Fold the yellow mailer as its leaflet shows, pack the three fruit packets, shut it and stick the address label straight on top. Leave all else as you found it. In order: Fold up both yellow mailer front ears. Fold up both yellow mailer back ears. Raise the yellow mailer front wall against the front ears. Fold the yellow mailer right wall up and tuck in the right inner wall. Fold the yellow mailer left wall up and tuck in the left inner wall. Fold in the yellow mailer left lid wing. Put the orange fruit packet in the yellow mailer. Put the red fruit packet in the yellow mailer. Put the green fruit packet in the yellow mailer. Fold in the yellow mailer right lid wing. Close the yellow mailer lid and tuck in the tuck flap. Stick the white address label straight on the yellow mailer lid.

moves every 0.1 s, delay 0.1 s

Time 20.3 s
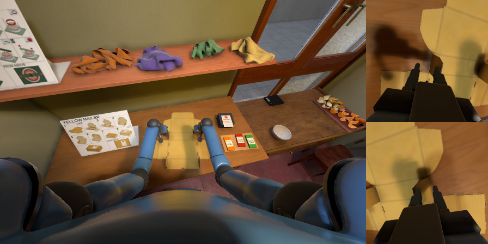C556 R529714370485595526599516501038e549648277 L462712367516595526599484499044e447649272 E500556

R518488488499481496533 L489500460500521507500
R511486482498475495500 L494501458500522507500
R502486477498473494500 L498502457500523506500
R495488477499472494500 L500502457500523506500
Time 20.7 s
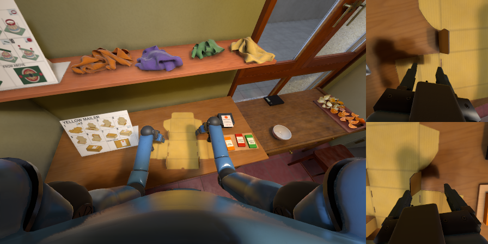C556 R536709365484597520596511527085e551649274 L456712349514597522595493470050e446653257 E500556

R488492478499471494500 L502502458500522506500
R484496479498472494500 L502503458500522506500
R481500481498472494500 L502503458500522507500
R479503482498471494500 L502502458500522507500
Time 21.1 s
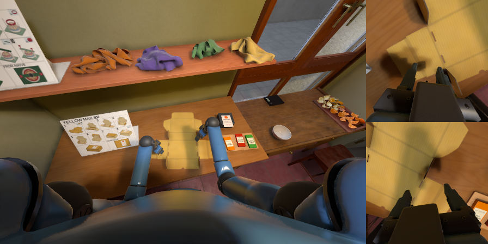C556 R532705355486598512576503565085e551650269 L456713331512598518579502439050e445653240 E500556

R479504482498472494500 L502502458500522506500
R480506483498472494500 L502503458500522506500
R482512486499472494500 L502503458500522506500
R486518490499472494500 L503503458500522506500
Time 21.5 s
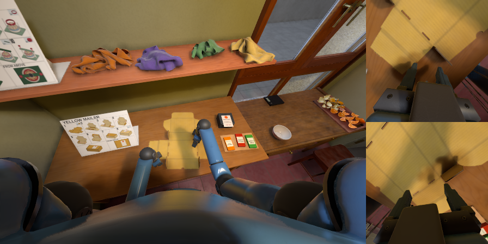C556 R523707347492600504541500591085e548650268 L457714312507599515553509416050e443651224 E500556

R492524494498474495500 L510505462500522506500
R497526498499478496500 L518509468501522506500
R500527500500487498500 L528514479500522506500
R500527501 L532516491500521505500
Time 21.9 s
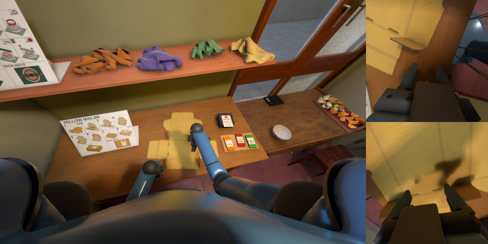C556 R519717345499600500503500600085e546650269 L462716295502599514521514403050e434646213 E500556

R500523501500500500500 L522515500500513503500
R500517500 L508513503
R500515500 L501508502
R500514499
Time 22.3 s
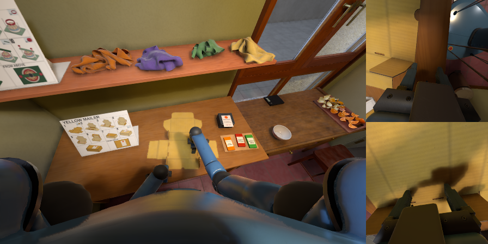C556 R519727344500600500499500600085e545649271 L471723293500599514500514401050e429648219 E500556

R500514499
hold
hold
hold
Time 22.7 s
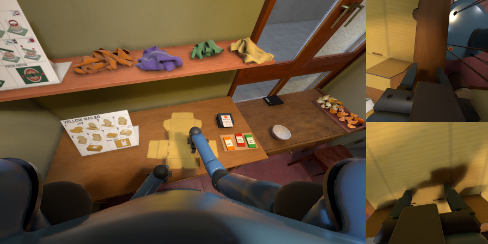C555 R519727347500600500499500600085e544649274 L471724294500599514500514401050e429648221 E500556

hold
hold
L500500503
L500500505
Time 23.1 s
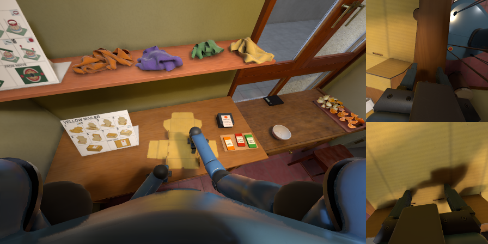C555 R519727346500600500499500600085e544649274 L471723294500599514500514401050e429648221 E500556

hold
hold
hold
R500514499 L500493508
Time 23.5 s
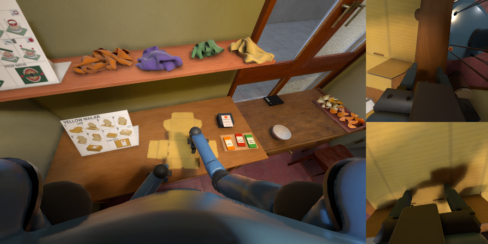C556 R519727346500600500499500600085e544649274 L471723295500599514500514401050e429648221 E500556

L500484514
L500480518501499500500
L500481520504499500500
L500483525507500500500
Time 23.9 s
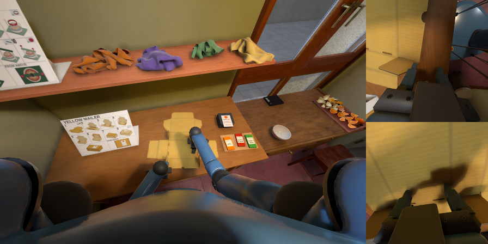C555 R519727346500600500499500600085e544649274 L471718299500599515501515401050e431649222 E500556

L500485529509500500500
L501489532510500500500
L501494533511500500500
L500499533511500500500
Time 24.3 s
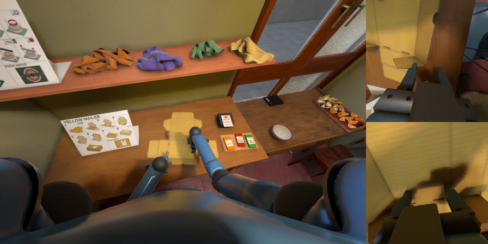C555 R519727346500600500500500600085e544649274 L471711309500596526501526404050e433649224 E500556

L500502533510500500500
L500503534507500500500
L502502533
L513502522493500500500
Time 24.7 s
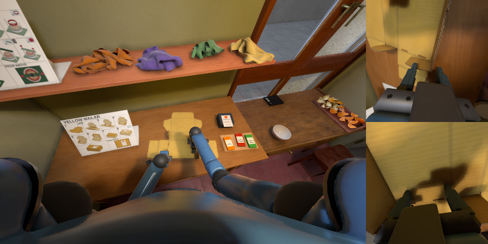C555 R519727346500600500500500600085e544649274 L471711322500592540501540408050e436651228 E500556

L525503508485500500500
L531503501482500500500
L531506497481500500500
L531508495482500499500
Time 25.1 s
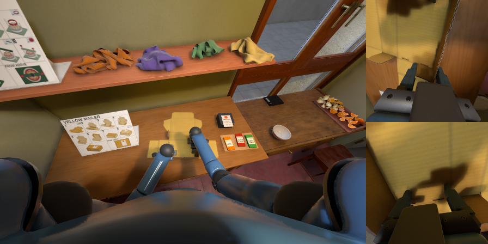C556 R519727346500600500500500600085e545649274 L479712326499597523501523403050e443653242 E500556

L528508494483500499500
L517505497488500499500
hold
hold
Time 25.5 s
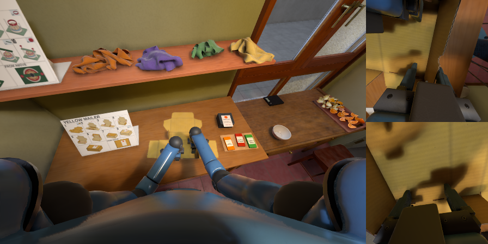C556 R519727346500600500500500600085e544649274 L490714323500600501500501400050e450653254 E500556

hold
L500501502500500500460
L500501502500500500460
L500501502500500500460
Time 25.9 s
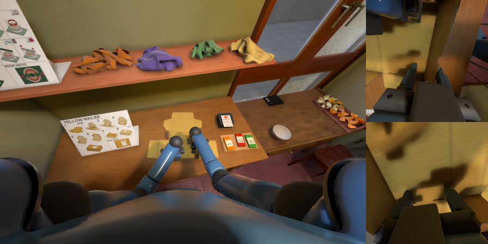C556 R519727346500600500500500600085e544649274 L490714323500600500501500400050e450653255 E500556

hold
L500501503499500500460
L500501503499500500466
hold
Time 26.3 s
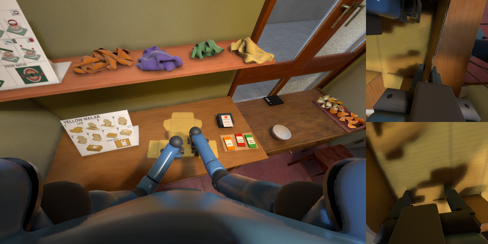C555 R519727346500600500500500600085e544649274 L490714323500600500500500400013e450653255 E500556

hold
hold
L500502503
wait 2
R500501507 L500507503
R500490517 L500510503
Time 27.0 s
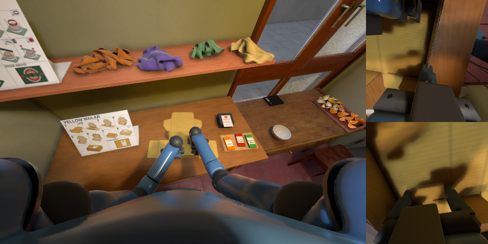C555 R519727346500600500500500600085e544649274 L490714323500600500500500400002e450653255 E500556

R499488533 L500511502
R499495541
R500500544
R503502541
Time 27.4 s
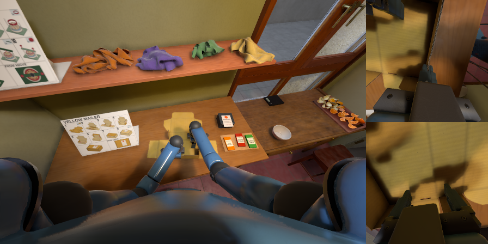C556 R519724357500600500499500600085e542645284 L490714323500600499500499400002e451653255 E500556

R517501528
R529499512
R522492498
R508483490
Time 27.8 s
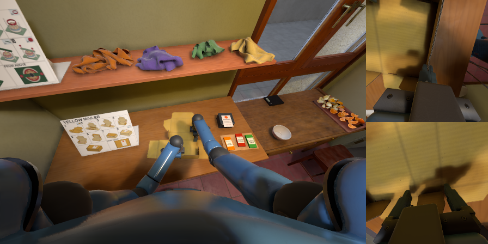C556 R525724369500600500499500600085e543638296 L490714323500600499500499400002e451653254 E500556

R500480486
R499481483
R500484478
R501487474
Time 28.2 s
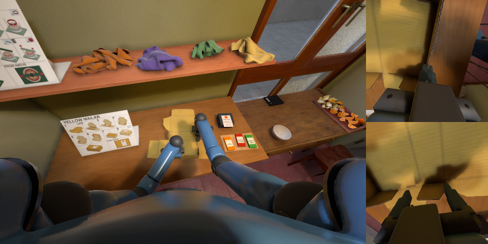C556 R527714364500600502499498600086e545644286 L490714323500600499500499400002e451653255 E500556

R500490470
R500494468
R501500468
R500505470
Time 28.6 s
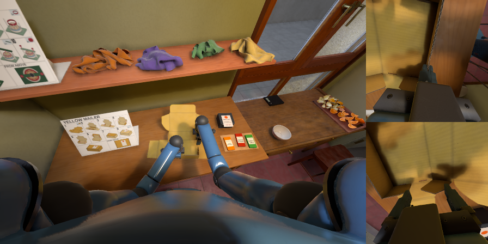C556 R527707354500600503499497600086e547649275 L490714323500600499500499400002e451653255 E500556

R500509474
R500512478
R501512485496500500500
R501511492
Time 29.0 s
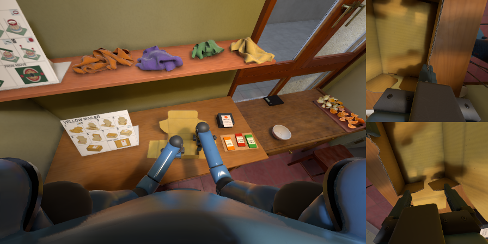C556 R527709343500600503499497600085e549651265 L490714323500600500500500400002e451653255 E500556

R500509497
hold
R501507501497500500500
hold
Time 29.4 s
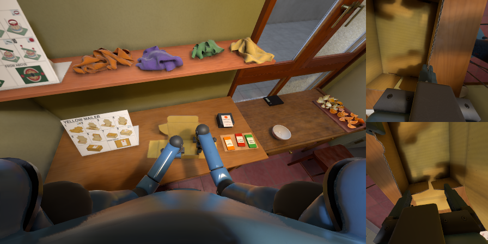C555 R527710341500600501499499600085e549652264 L490714324500600500500500400002e451653255 E500556

hold
R500508499496500500500
R500508495495500500500
R500508494494500500500
